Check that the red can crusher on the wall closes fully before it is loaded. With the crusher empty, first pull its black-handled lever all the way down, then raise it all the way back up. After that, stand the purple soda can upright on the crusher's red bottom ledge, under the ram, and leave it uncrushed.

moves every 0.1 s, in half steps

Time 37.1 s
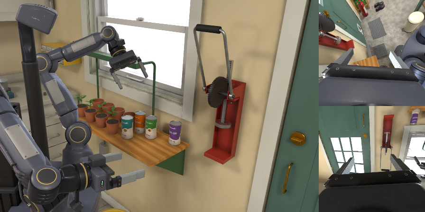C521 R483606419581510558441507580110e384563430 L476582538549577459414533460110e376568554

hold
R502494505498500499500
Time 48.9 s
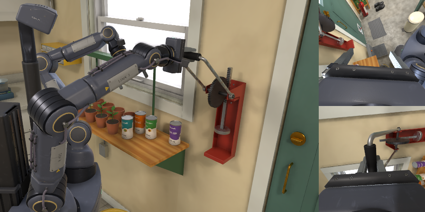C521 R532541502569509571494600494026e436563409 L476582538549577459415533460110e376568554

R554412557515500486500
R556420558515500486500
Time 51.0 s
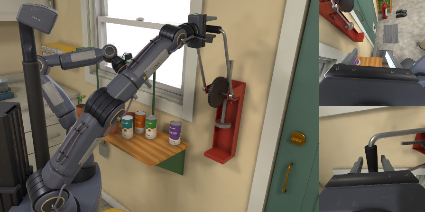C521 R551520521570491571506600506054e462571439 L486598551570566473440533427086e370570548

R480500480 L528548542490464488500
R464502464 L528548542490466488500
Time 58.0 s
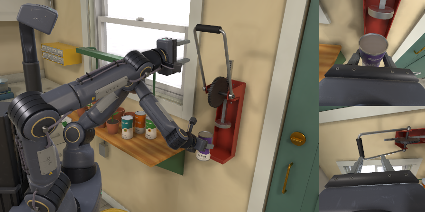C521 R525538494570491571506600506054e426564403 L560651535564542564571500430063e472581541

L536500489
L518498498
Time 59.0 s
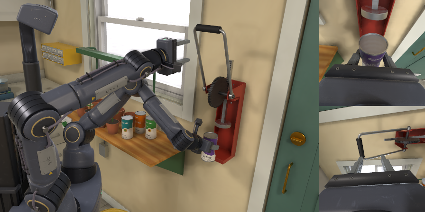C521 R525538494570491571506600506054e426564403 L564651535564542565571500430063e475584539

hold
L506498508
L516498521
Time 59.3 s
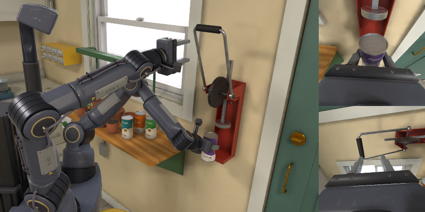C521 R525538494570491571506600506054e426564403 L564651535564542565571500430063e475584539

L533500539
L544500550
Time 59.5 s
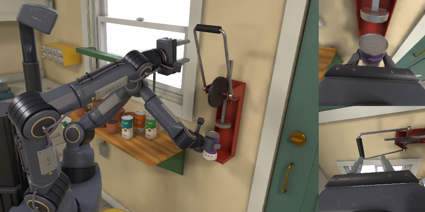C521 R525538494570491571506600506054e426564403 L567651538563542565571500430063e476585540

L550498556
L547498553500500500500
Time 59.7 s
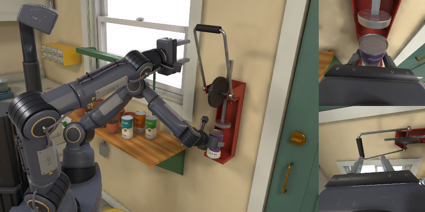C521 R525538494570491571506600506054e426564403 L573651544563542565572500430063e478587542

L541500546
L532504535
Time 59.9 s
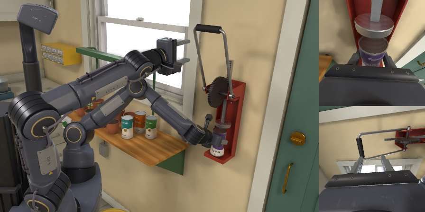C521 R525538494570491571506600506054e426564403 L578652549563542565572500430063e480589543

L519506524
L512510515
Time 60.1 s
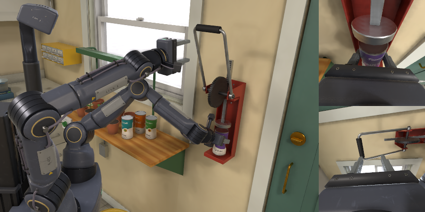C521 R525538494570491571506600506054e426564403 L580652552563542565572500430063e481591544

L504512508
L501508503
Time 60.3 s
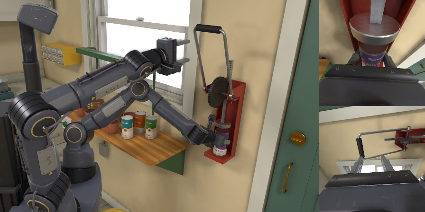C521 R525538494570491571506600506054e426564403 L581654552563542565572500430063e481592544

L498504499
hold
hold
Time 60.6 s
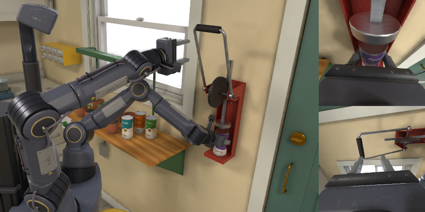C521 R525538494570491571506600506054e426564403 L581654553563542565572500430063e482592544

L498504499498500499517
hold
hold
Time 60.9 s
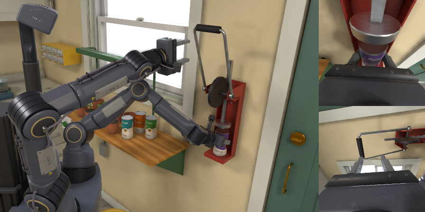C521 R525538494570491571506600506054e427564403 L581654553563542565572500430063e482592544

L498504499
L497498501500500500500
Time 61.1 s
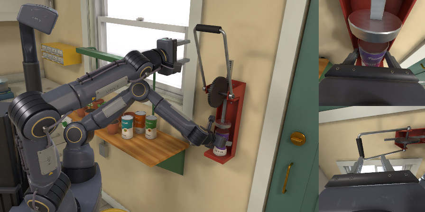C521 R525538494570491571506600506054e427564403 L581655553563542565572500430080e482592544

hold
L493496495
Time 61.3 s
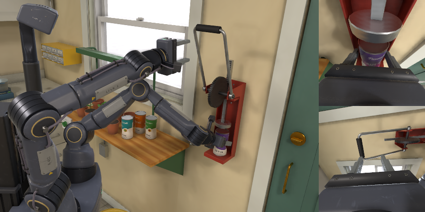C521 R525538494570491571506600506054e426564403 L581655553563542565572500430080e482592544

L489496490
L478496477
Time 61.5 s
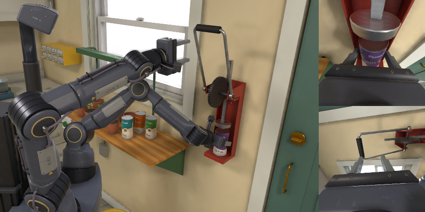C521 R525538494570491571506600506054e426564403 L580654551563542565572500430080e481592544

L468496470
L456492457
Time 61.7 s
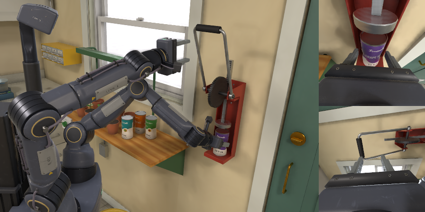C521 R525538494570491571506600506054e426564403 L576654548563542565572500430080e480590543

L447490445
L438488435500500500530
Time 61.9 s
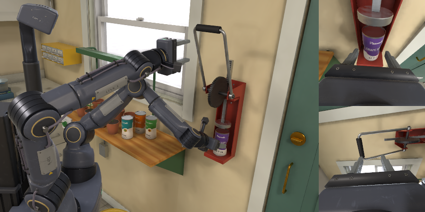C521 R525538494570491571506600506054e426564403 L571653542564542565571500430080e478588542

L434486430
L435484432
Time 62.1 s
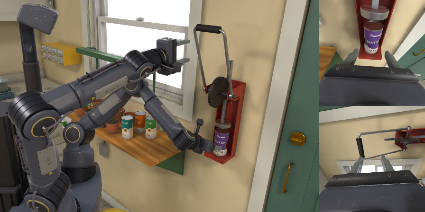C521 R525538494570491571506600506054e426564403 L564652535564542565571500430080e476585539

L442484441
L455488454
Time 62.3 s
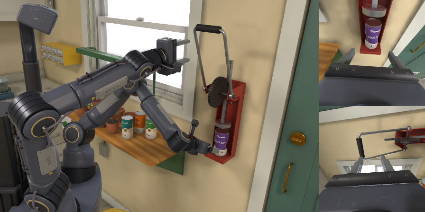C521 R525538494570491571506600506054e426564403 L558650529564542565571500430108e474583537

L470492472
L482496485
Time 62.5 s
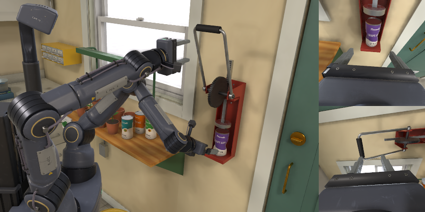C521 R525538494570491571506600506054e427564403 L556650526564542565571500430110e473582536

hold
L494498498
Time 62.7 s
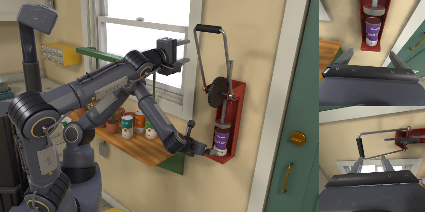C521 R525538494570491571506600506054e427564403 L555650526564542565571500430110e473581535

hold
L498498499
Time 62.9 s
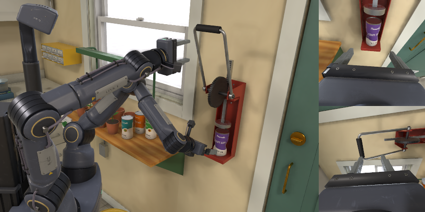C521 R525538494570491571506600506054e427564403 L555650526563542565571500430110e473581535

hold
hold
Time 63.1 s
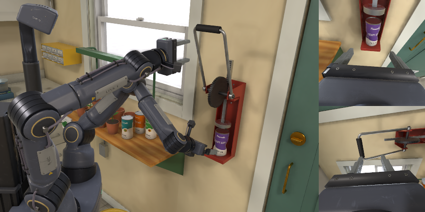C521 R525538494570491571506600506054e426564403 L555650526563542565571500430110e473581535

hold
hold
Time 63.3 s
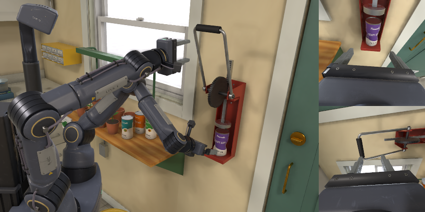C521 R525538494570491571506600506054e426564403 L555650526563542565571500430110e473581535

hold
hold
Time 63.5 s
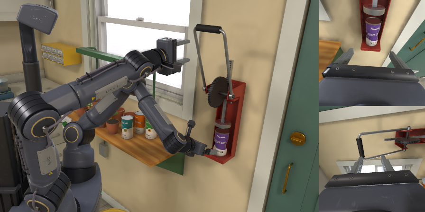C521 R525538494570491571506600506054e426564403 L555650526563542565571500430110e473581535

hold
hold
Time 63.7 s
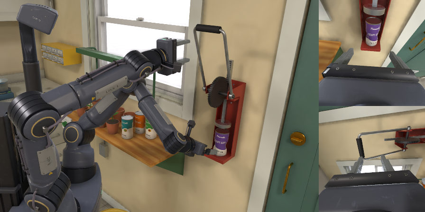C521 R525538494570491571506600506054e426564403 L555650526563542565571500430110e473581535

done
